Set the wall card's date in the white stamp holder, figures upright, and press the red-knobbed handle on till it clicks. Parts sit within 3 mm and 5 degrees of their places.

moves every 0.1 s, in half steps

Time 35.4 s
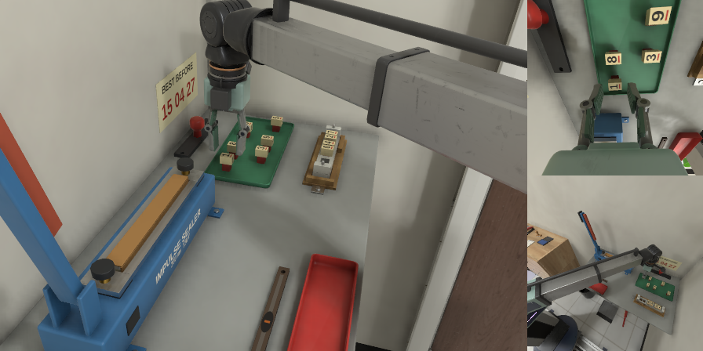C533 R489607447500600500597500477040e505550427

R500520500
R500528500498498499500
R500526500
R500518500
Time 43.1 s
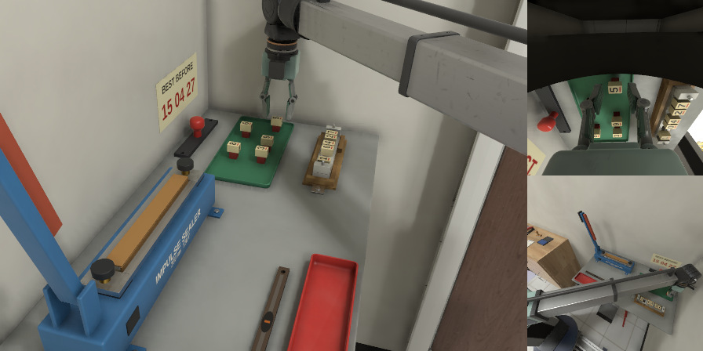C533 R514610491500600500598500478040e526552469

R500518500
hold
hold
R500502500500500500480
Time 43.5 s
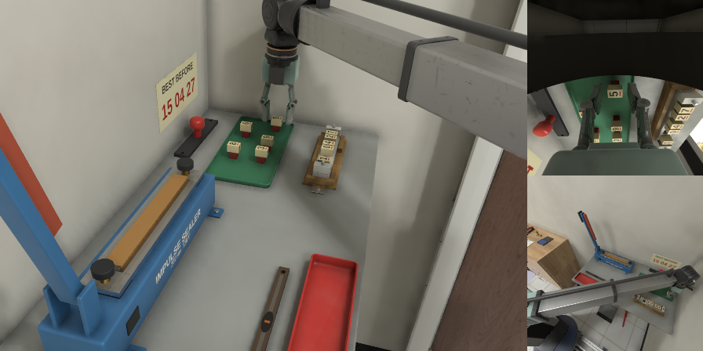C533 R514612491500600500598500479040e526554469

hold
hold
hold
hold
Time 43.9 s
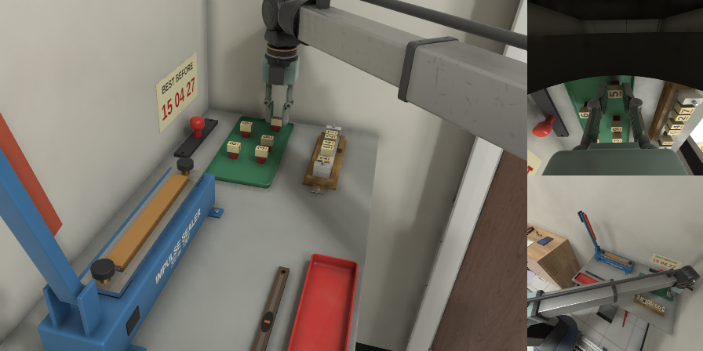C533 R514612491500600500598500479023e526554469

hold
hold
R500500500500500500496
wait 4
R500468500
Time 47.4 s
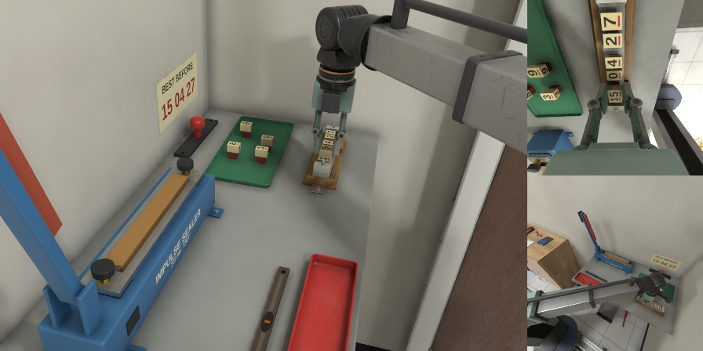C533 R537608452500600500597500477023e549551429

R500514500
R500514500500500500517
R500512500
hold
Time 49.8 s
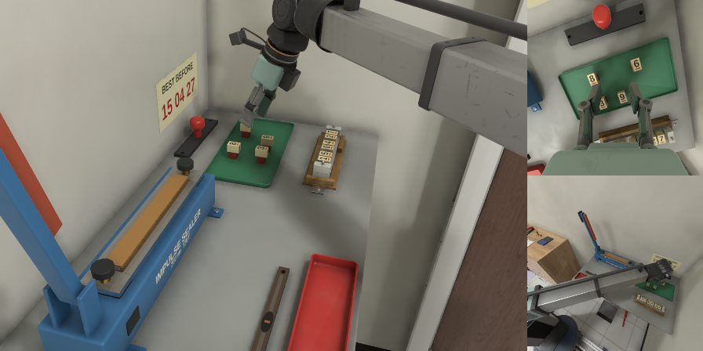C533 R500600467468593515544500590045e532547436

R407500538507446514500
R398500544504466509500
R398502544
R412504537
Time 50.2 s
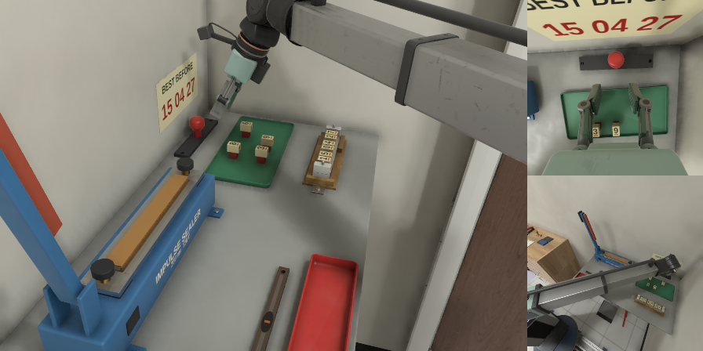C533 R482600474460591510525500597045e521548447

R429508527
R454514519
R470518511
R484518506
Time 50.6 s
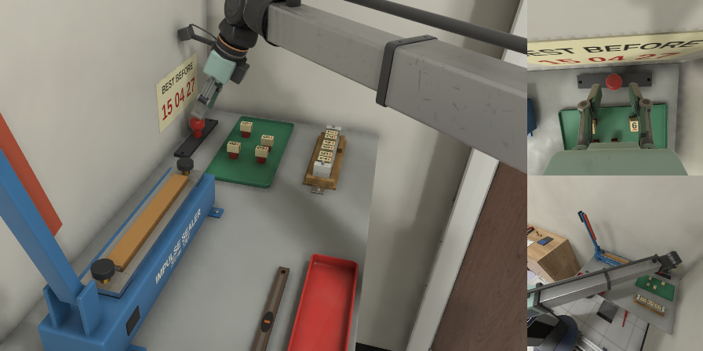C533 R475602478460591510525500597045e511550451

R491516502
R498510501
hold
hold
hold
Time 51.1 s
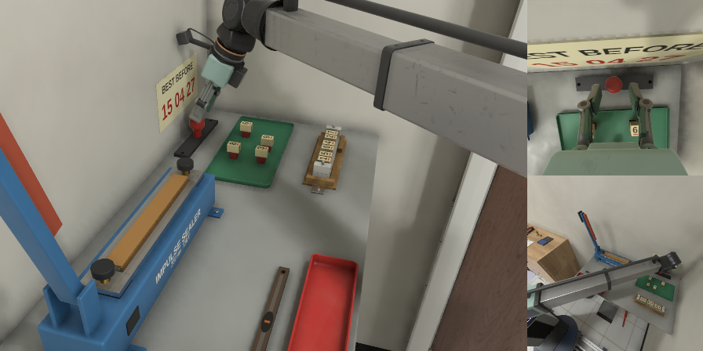C533 R473604478460591510525500597045e510552451

R494514498
R490530497
R485540500
R485540502
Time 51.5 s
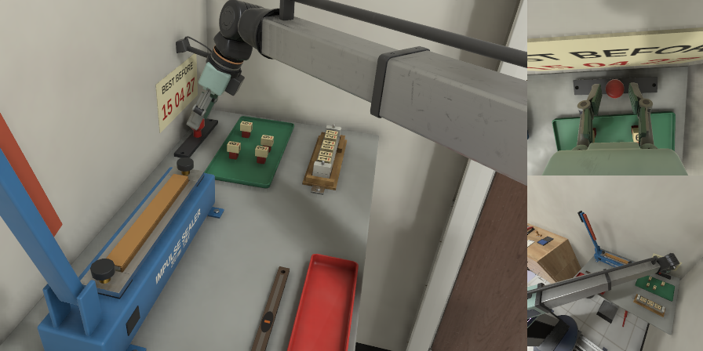C533 R472609478460591510525500597045e509555451

R487532503
R489526503
R493516502
hold
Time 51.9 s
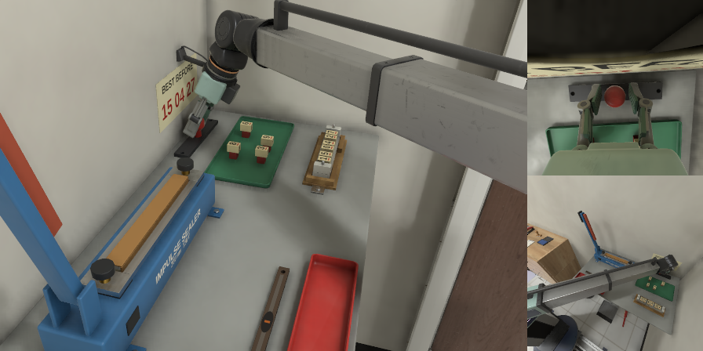C533 R470613478460591510525500597045e507560452

hold
R500502500500500500471
hold
hold
hold
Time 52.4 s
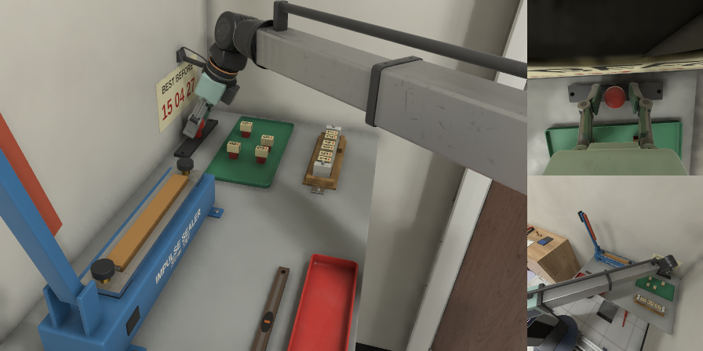C533 R470614478460591510525500597045e507560452

hold
hold
hold
hold
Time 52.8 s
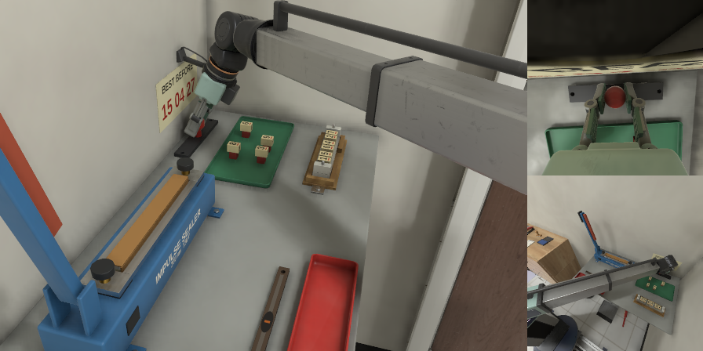C533 R470614478460591510525500597029e507560452

hold
hold
R511472497
R527444492
R552420484
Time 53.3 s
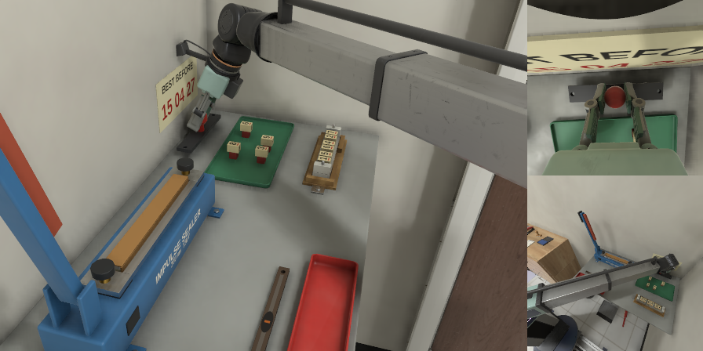C533 R473608478460591510525500597029e508557451

R574420478
R596444471
R612470467500498500500
R623490464
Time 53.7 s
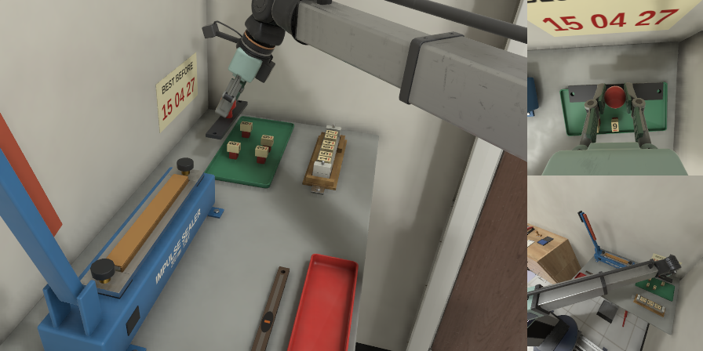C533 R487599473460591510525500597029e523547446

R625500462
R627500463501498498500
R625500462
R621500465498498499500
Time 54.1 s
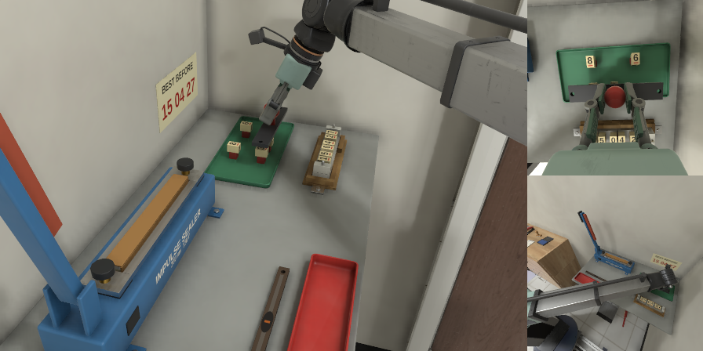C533 R512599466460591510524499597029e543547439

R612500467
R594502473
R576502476
R554500483
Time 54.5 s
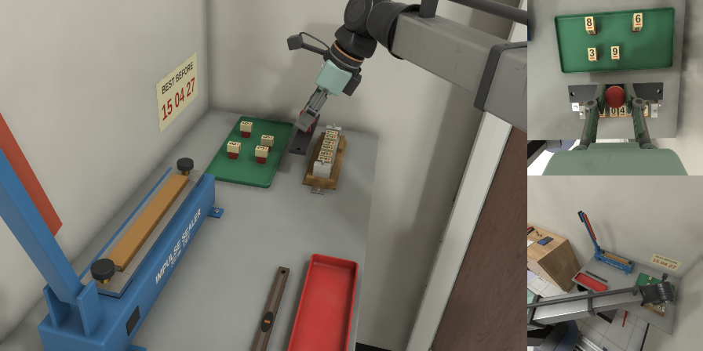C533 R528599461460591509523500597029e560547434

R540500488
R529500493
R520500495
R511500497
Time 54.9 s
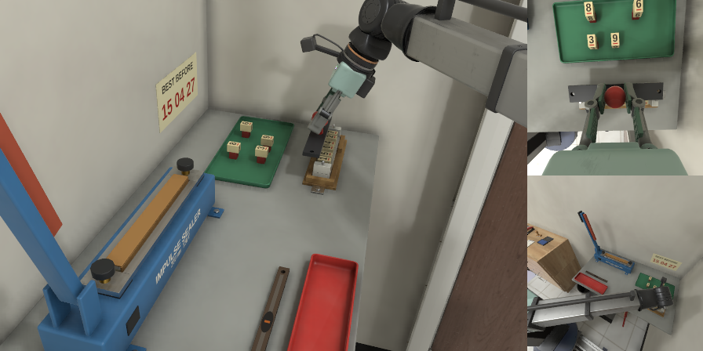C533 R533599460460591509523500597029e565547432

hold
hold
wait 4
R512500501502500501500
R523502500501500502500
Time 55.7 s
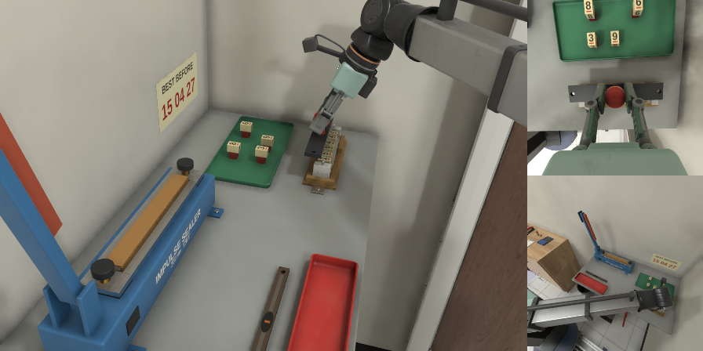C533 R534599460460591510523500597029e566547432

R529504499501500504500
R525504498501500504500
R518506501
R511510499
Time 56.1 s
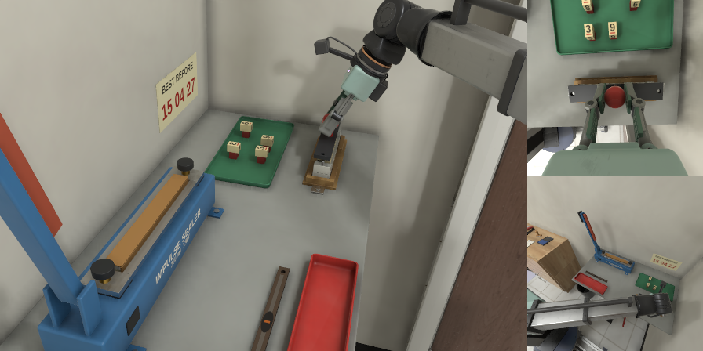C533 R538600460458590510523500597029e571548431

R506512500
R502512501
R500512500
R500512500
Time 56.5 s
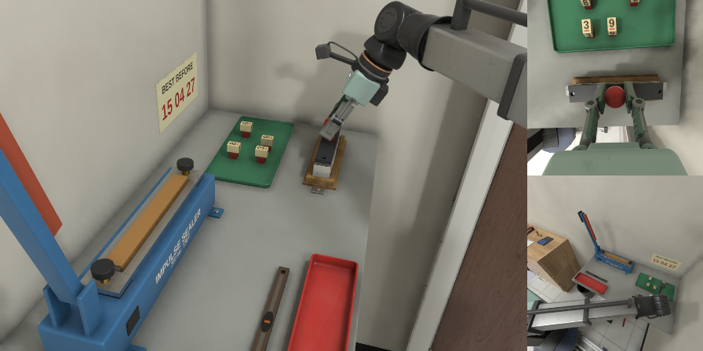C533 R539602460458590510524500597029e572550431

hold
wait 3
R500506500
R500510500
R500514500
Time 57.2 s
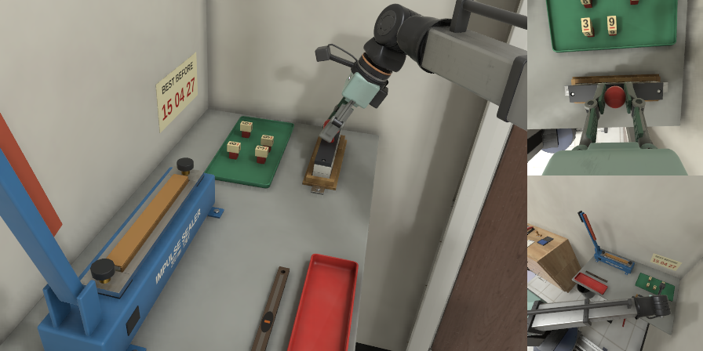C533 R539603460458590510524500597029e571551431

R500520500
R500524500
R502530501
R502534501
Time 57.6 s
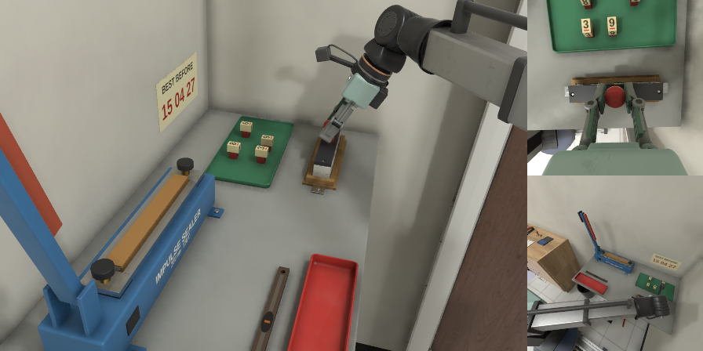C533 R539604460457590511524500597029e572552431

R502538501
hold
hold
R499504502498500499500
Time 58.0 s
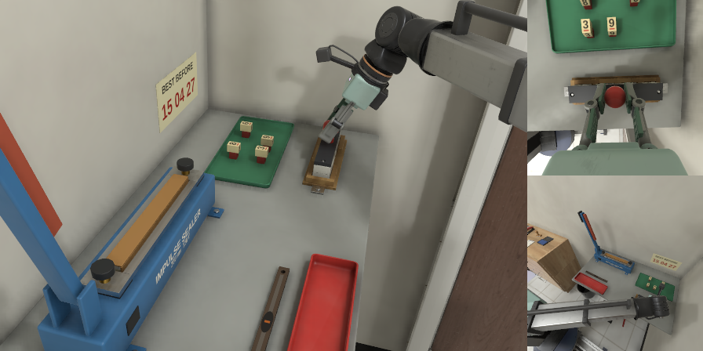C533 R539604460457589511524499597029e572552431

R499504502499500498500
hold
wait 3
R500500500500500500500
hold
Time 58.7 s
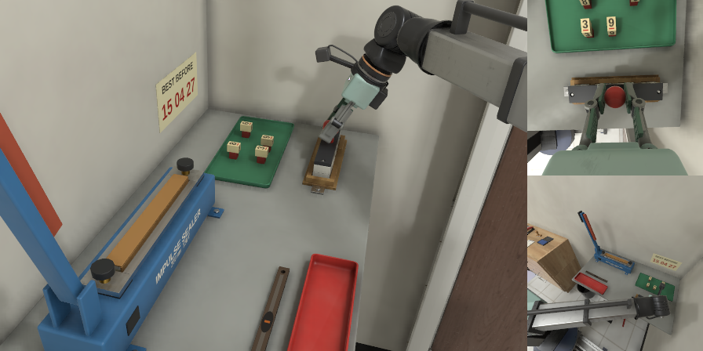C533 R539604460457590511524499597029e572552431

hold
hold
R500500500500500500523
R500502500
R501504498498500499500
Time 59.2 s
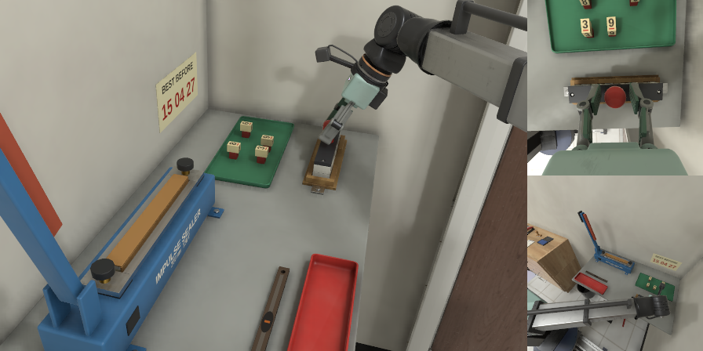C533 R539604460457590511524499597053e572552430

hold
R502498499
R511480497
R520458495
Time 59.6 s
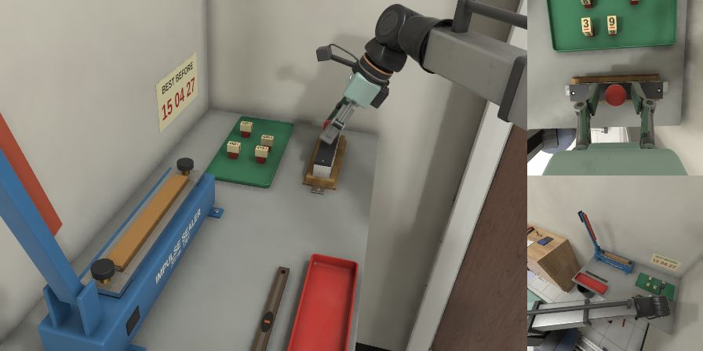C533 R540602460458590510524500597053e572551431

R531432492
R540414490
R544406489
R542408488
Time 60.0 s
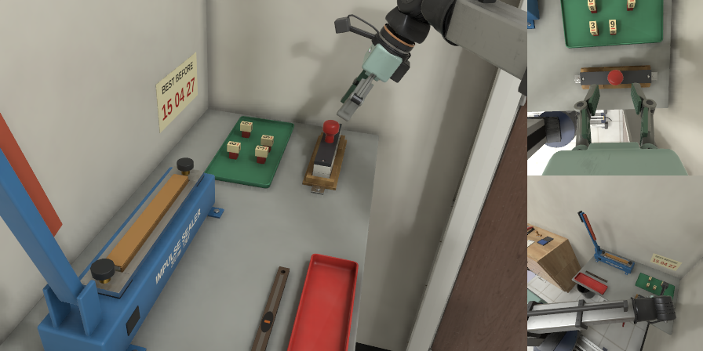C533 R546587458458590510524500597053e578539429

R529436493
R515468498
hold
hold
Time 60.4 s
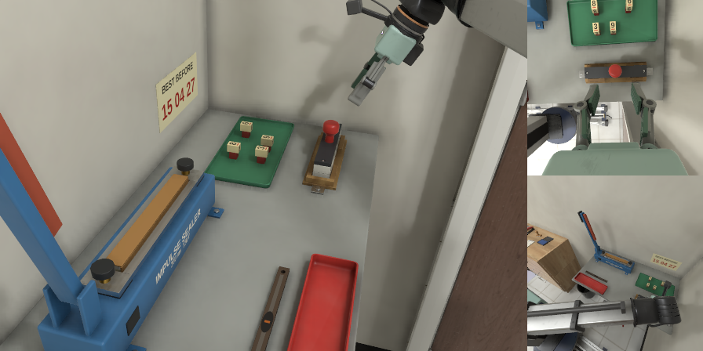C533 R549581457458590510524500597053e581532428

hold
hold
hold
hold
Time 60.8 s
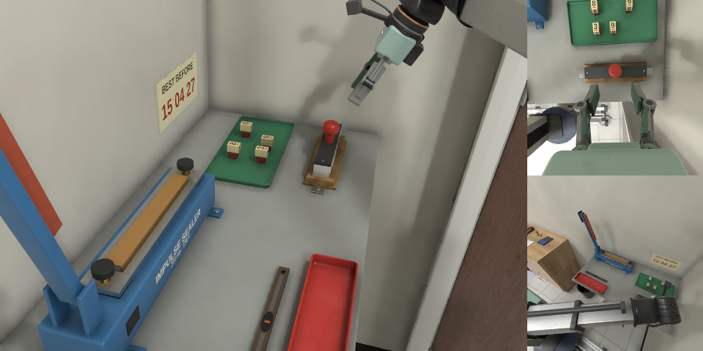C533 R549581457458590510524500597053e581532428

hold
hold
hold
hold
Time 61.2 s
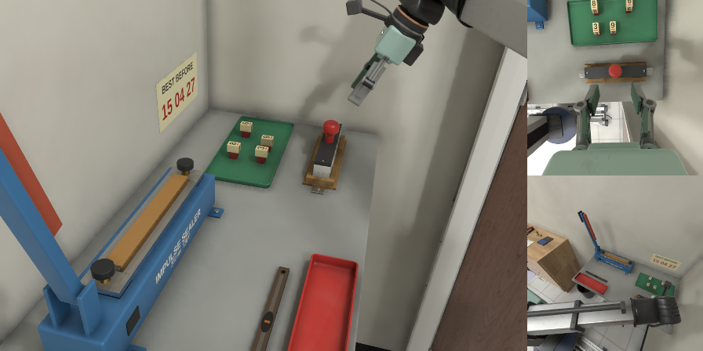C533 R549581457458590510524500597053e581532428

done
